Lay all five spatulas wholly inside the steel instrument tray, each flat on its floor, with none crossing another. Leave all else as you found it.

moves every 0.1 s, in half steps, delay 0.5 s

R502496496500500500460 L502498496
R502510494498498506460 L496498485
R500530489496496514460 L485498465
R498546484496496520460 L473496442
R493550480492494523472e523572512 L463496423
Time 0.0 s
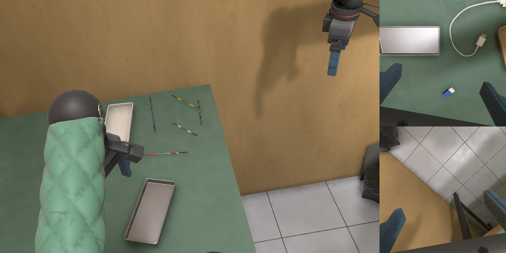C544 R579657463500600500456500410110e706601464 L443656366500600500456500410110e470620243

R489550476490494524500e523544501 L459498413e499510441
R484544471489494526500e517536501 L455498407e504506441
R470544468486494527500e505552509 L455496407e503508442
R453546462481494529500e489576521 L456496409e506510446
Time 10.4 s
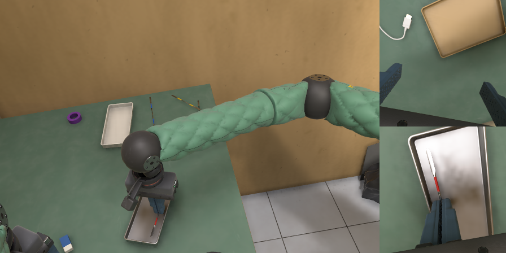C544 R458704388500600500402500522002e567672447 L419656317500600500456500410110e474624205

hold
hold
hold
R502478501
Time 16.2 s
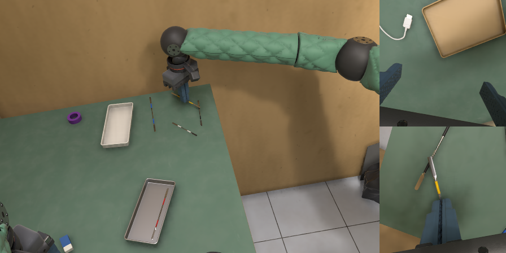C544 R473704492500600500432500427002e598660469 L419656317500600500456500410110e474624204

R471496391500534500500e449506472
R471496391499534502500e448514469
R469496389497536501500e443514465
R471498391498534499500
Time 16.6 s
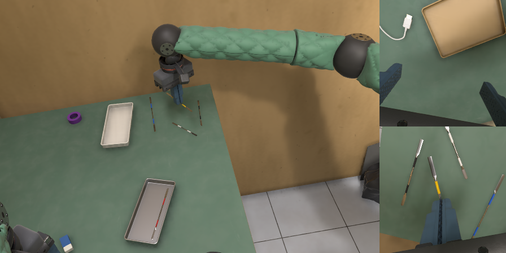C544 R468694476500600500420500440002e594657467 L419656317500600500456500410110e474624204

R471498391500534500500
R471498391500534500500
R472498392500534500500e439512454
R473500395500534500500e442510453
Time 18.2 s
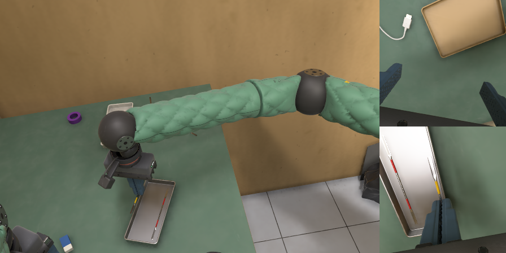C544 R446698399500600500402500522002e562665444 L419656317500600500456500410110e474624205

R506522485 L504496502
R504524495e493514491
R502520501e491512490
R502512501e493512491
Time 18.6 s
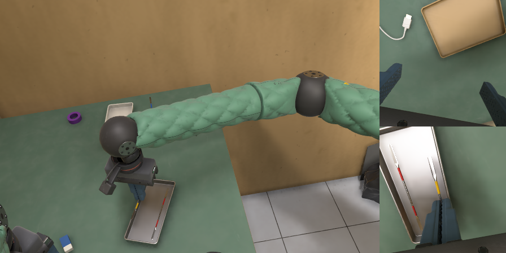C544 R447699394500600500402500522002e562666443 L419656316500600500456500410110e474624204

R504506500e490510489
R504500502500500500510e490508489
R502498501e491506490
Re491506490
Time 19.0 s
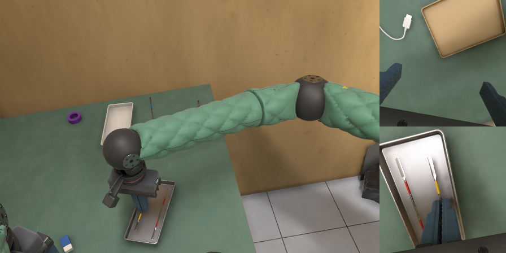C544 R448703390500600500402500522002e562668443 L419656317500600500456500410110e474624205

hold
hold
hold
R504478502
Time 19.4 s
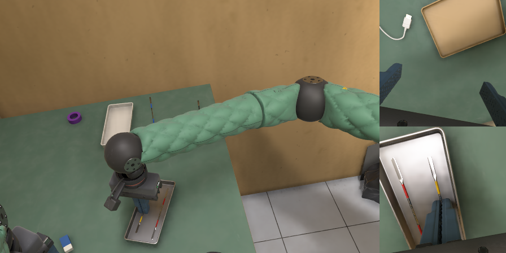C544 R448706390500600500402500522002e562669443 L419656316500600500456500410110e474624204

R503460503
R503450523500496500500
R501454548500494500514
R502462577500492500500e508478512
R500474596500488500500e516478518
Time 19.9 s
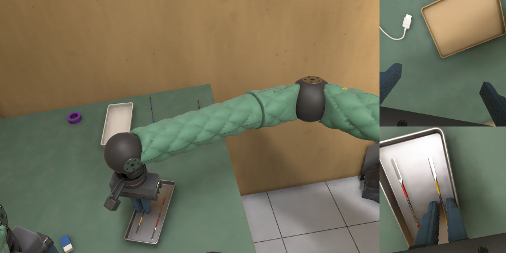C544 R448706390500600500402500522012e562669443 L419656316500600500456500410110e474624204

R501484605500486500500
R501492605500486500500
R502496601500488500500
R500496600500488500500
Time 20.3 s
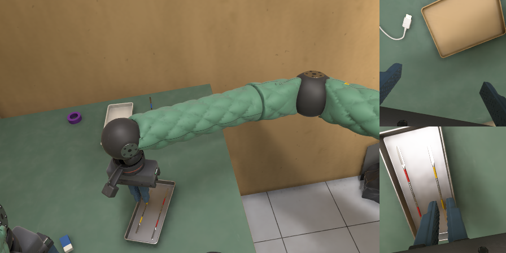C544 R448697395500600500402500520012e563665444 L419656316500600500456500410110e474624204

R501498603500488500500e507490505
R502498601500488500500
R501496605501486503500
R499496604501486503500
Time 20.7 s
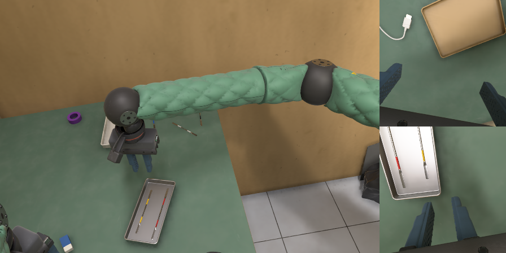C544 R447694416500600500401500510026e568661450 L419656316500600500456500410110e474624204

R500498600502488501500
R501498603502488501500e481486488
R502504601500488500500
R502510597500488500500
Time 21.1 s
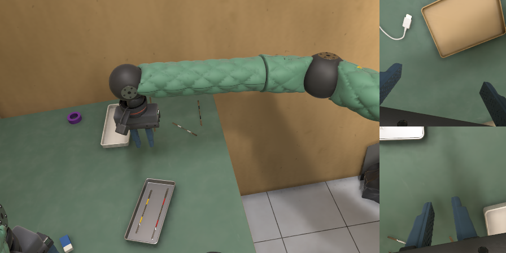C544 R447694438501600500400501501026e572659453 L419656317500600500456500410110e474624204

R500512576502490501500
R501510553502494501500
R502504525502496501500
hold
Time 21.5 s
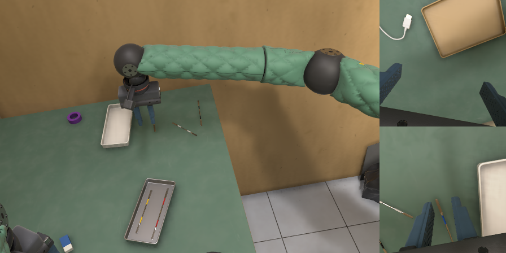C544 R446694461500600500400500491026e573656454 L419656317500600500456500410110e474624204

hold
hold
hold
hold
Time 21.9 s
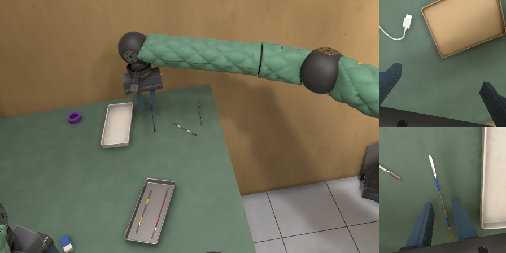C544 R446697478501600500401500484026e570655452 L419656317500600500456500410110e474624204

R502498496
hold
hold
hold
R503518512
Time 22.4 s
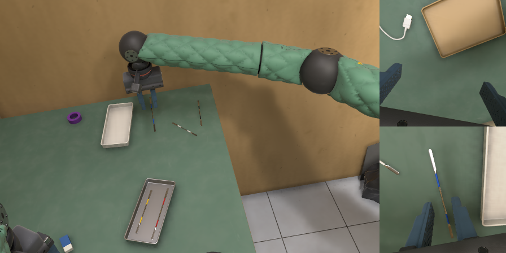C544 R446697479500600500401500483026e571655452 L419656317500600500456500410110e474624204

R504538521
R504542517
R502530505
R504516500
R503506499
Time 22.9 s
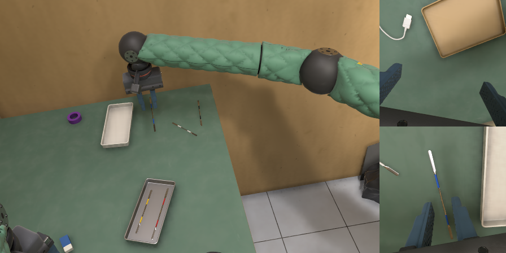C544 R446697479500600500401500483026e570655452 L419656317500600500456500410110e474624204

R503500499
hold
R503496499500500500474
hold
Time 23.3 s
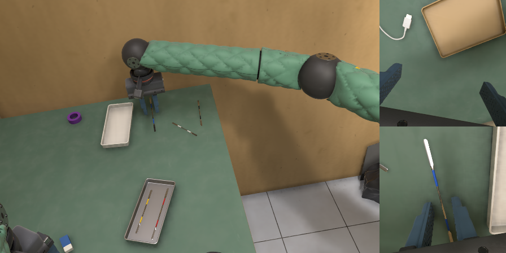C544 R446705482500600500401500483026e570659451 L419656317500600500456500410110e474624204

hold
hold
hold
hold
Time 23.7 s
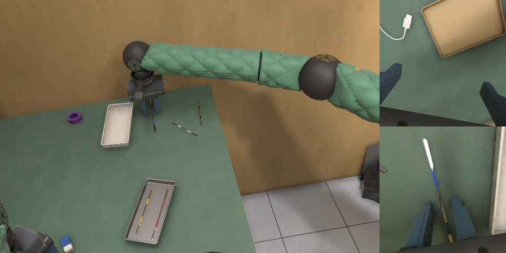C544 R446707482500600500401500483026e570660452 L419656317500600500456500410110e474624204

hold
hold
R504498500
hold
R504496500
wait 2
R503478499e474488480
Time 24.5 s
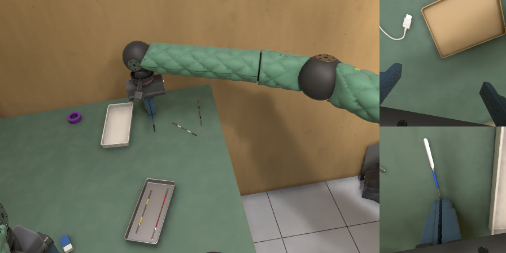C544 R446707482500600500401500483002e570659451 L419656317500600500456500410110e474624204

R502460494e477478482
R506446476499504502500
R509450449500506500500
R511458424500510500500
R511468404498512499500
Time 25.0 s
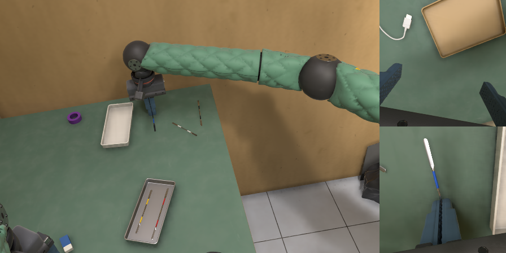C544 R446707482500600500401500483002e570660452 L419656317500600500456500410110e474624204

R513484399498512499500e495512496
R513494394498512499500
R515498395498514499500
R513498394498514499500
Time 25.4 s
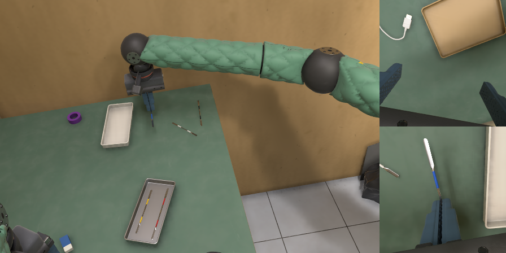C544 R447698477500600500401500485002e572655454 L419656317500600500456500410110e474624204

R512498396498512499500e480514485
R513498394500512500500
R514498397500514500500
R513498394498514499500
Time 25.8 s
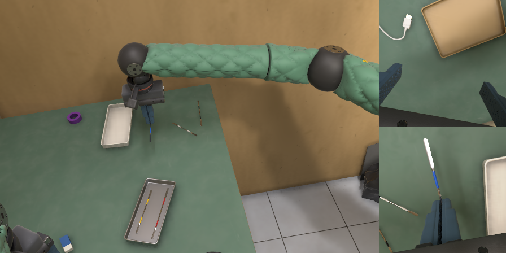C544 R449694456500600501400500494002e576657456 L419656317500600500456500410110e474624204

R514498397498512499500
R513500394500512500500e472514475
R514506397500514500500
R511512403498512499500
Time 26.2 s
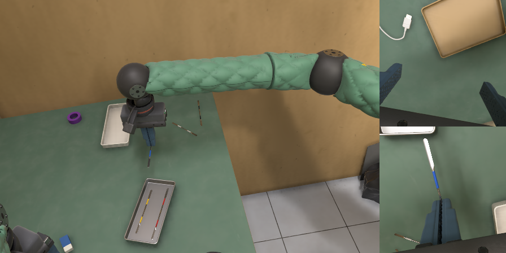C544 R452694433500600501400500504002e575660456 L419656317500600500456500410110e474624204

R510516421498510499500
R509514449
R507508475499504502500
R503500493
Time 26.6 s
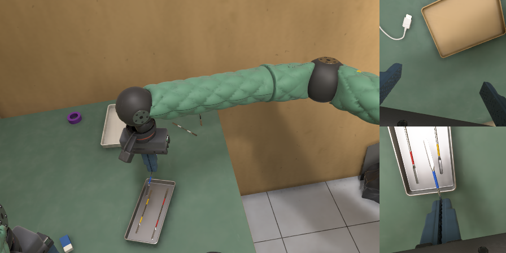C544 R454694413500600500401500513002e572663452 L419656316500600500456500410110e474624204

hold
hold
hold
hold
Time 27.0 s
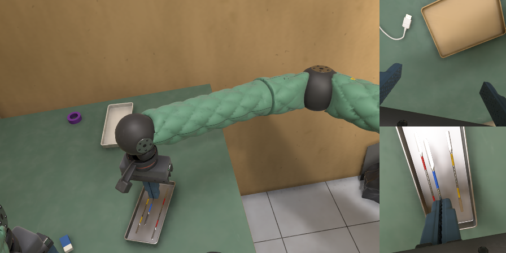C544 R456697394500600500402500521002e568666448 L419656316500600500456500410110e474624204

hold
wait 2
R494500493
R487504484
R488510482
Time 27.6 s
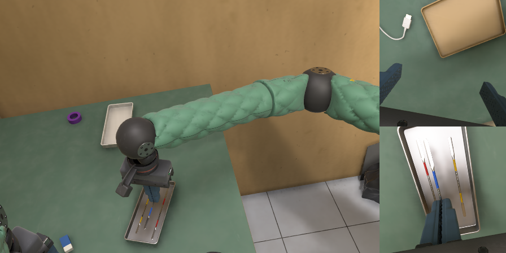C544 R456698392500600500402500522002e567667448 L419656316500600500456500410110e474624204

R491512490500500500500
R497520497
R503524499e491514490
R504522500e494510493
R502512501
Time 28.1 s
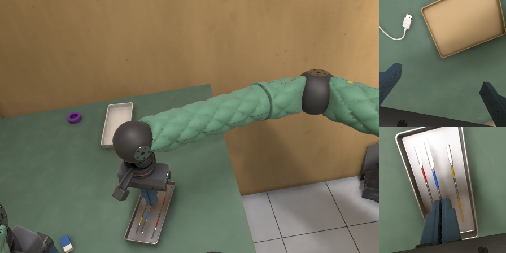C544 R454699390500600500402500522002e566667447 L419656316500600500456500410110e474624204

R502506501
R502502501500500500510
hold
hold
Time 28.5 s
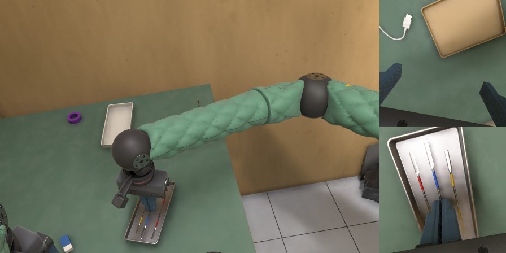C544 R453703389500600500402500522002e565669445 L419656317500600500456500410110e474624204

hold
hold
hold
R503478499
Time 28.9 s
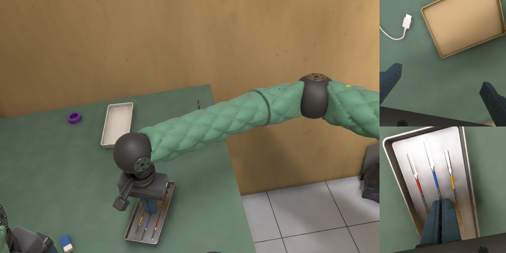C544 R453706389500600500402500522011e565670446 L419656316500600500456500410110e474624204

R505460504
R512450523500498500500
R519452547500494500514
R528460575500492500500
R537474592500492500500e541492535 L504496502
R539486597498490499500e547492538
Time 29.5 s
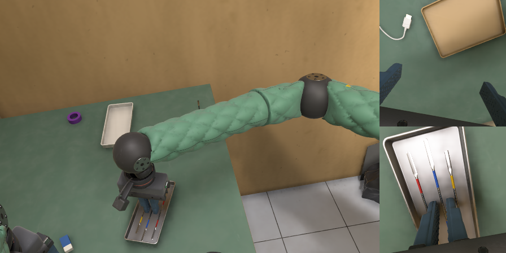C544 R453706389500600500402500522012e565669446 L419656316500600500456500410110e474624204

R536494598500490500500
R537498596500490500500
R538498599500490500500
R539496602500490500500e546498529
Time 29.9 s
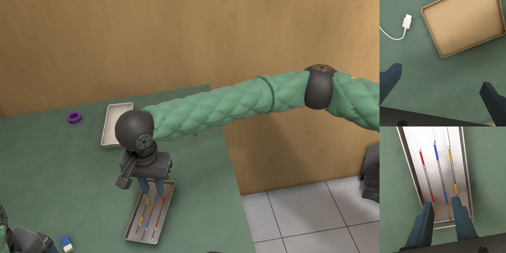C544 R457695399500600501402500518026e570665450 L419656316500600500456500410110e474624205

R540498600500490500500e545498526
R539496602500490500500e544500523 L503496499
R538498599500490500500e535496520
R538498599500490500500
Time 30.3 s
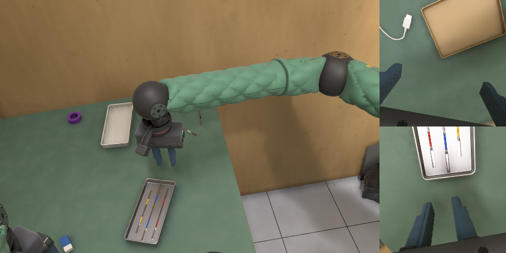C544 R463694417500600500401500512026e582663460 L419656316500600500456500410110e474624204

R539498597500490500500
R537504596502490501500
R536510594502490501500
R530514576500492500500
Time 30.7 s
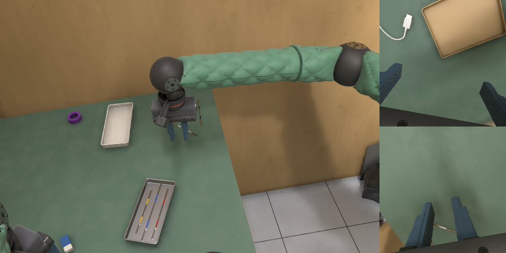C544 R472694442500600500400500503026e594662467 L419656317500600500456500410110e474624204

R520510550500496500500e506498502
R509504524e494500498
Re487504494
hold
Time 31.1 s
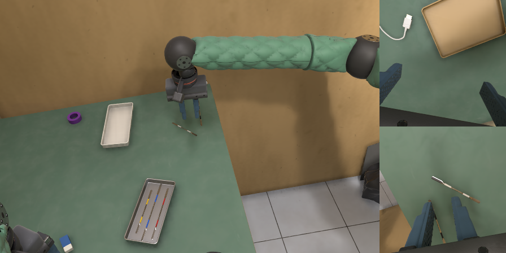C544 R480694463500600500400500496026e605662472 L419656317500600500456500410110e474624204

R501496498
hold
hold
R500496496
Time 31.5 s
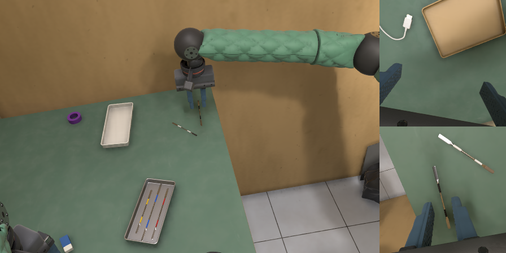C544 R484697476500600500400500492026e610661474 L419656317500600500456500410110e474624204

R501496494
hold
R501496498
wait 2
R502518510
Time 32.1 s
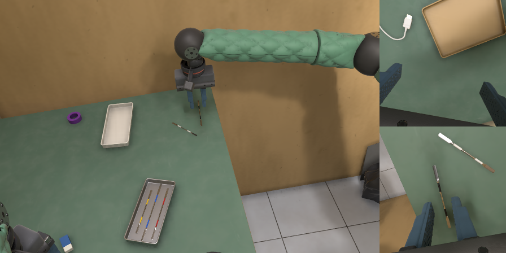C544 R484697476500600500400500492026e610661474 L419656317500600500456500410110e474624204

R505538519500502500500
R504540515
R502530505
R503516499
R503504499
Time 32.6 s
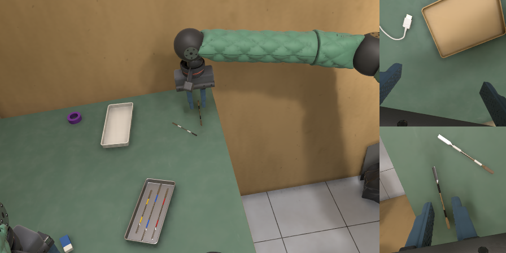C544 R484697475500600500400500492026e610662474 L419656317500600500456500410110e474624204

R501500498
R501498498500500500474
hold
hold
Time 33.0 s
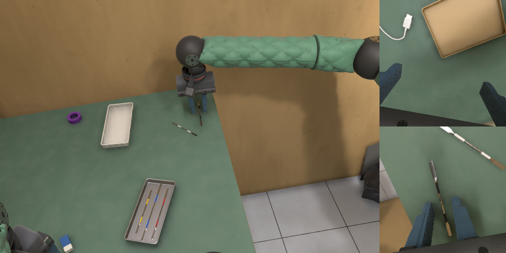C544 R484705478500600500400500493026e611665474 L419656317500600500456500410110e474624204

hold
hold
hold
R501478498
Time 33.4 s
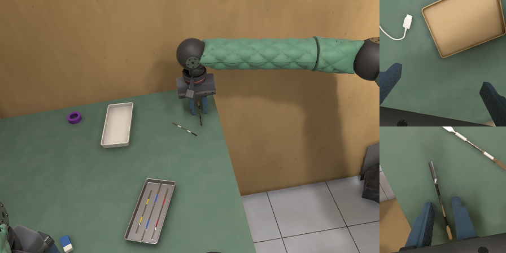C544 R484707478500600500400500493026e611666474 L419656317500600500456500410110e474624204

R501458494
R494446473500502500500
R486446451500506500500e465482489
R476456424502508501500
R472468408500508500500
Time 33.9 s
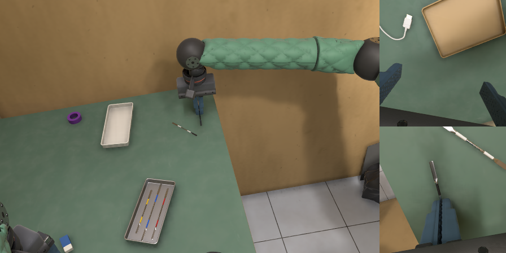C544 R484707478500600500400500493002e611666474 L419656317500600500456500410110e474624204

R468482397500508500500
R468494401500510500500e444510474
R468498397500510500500e438506471
R469496400500510500500
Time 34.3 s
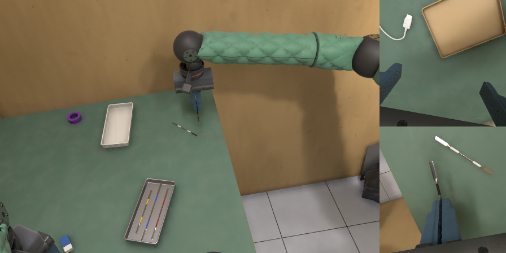C544 R483698473500600500400500495002e608662473 L419656317500600500456500410110e474624204

R470496398500510500500
R469496400498510499500
R469498400498510499500e436508462
R469498400499508502500
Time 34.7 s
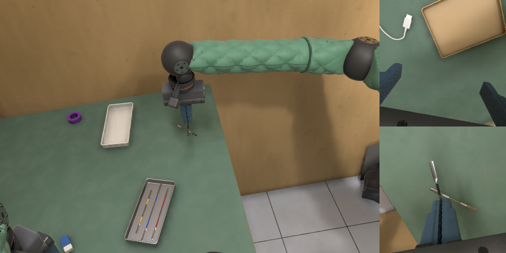C544 R476694453500600500400500502002e600662470 L419656317500600500456500410110e474624204

R470496402499508502500
R470500402500510500500
R468506401500510500500e433512449
R471512405500508500500e439514450
